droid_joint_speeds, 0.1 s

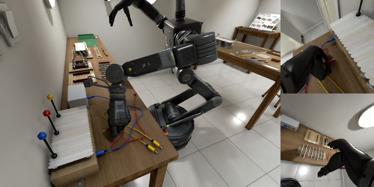R joints 134 7 -79 92 -91 100 -95, 431 71 322, 0 0 -100, 100 0 0, 96, tips 15 -12 123, 21 106 124, 4 106 125, -13 107 122, -28 104 102. L joints -38 107 29 85 73 -75 126, 470 623 22, 27 -9 -96, 31 -94 17, 1, tips 18 -35 106, 19 -57 108, 7 -45 65, -10 -43 58, -21 -41 52. Torso joints 184. Base. Camera 395 989 450, -8 -82 -57, -100 8 2

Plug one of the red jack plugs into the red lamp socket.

[0.00, 0.00, 0.00, 0.00, 0.00, 0.00, 0.00, 0.00, 0.000, 0.000, 0.000, 0.000, 0.000, 0.000, 0.000, 0.000, 0.000, 0.000, 0.000, 0.000, 0.000, 0.000, 0.000, -0.27, 0.23, 0.07, -0.32, 0.20, 0.25, -0.05, 1.00, 0.000, 0.000, 0.000, 0.000, 0.000, 0.000, 0.000, 0.000, 0.000, 0.000, 0.000, 0.000, 0.000, 0.000, 0.000, 0.000, 0.000, 0.000, 0.00]
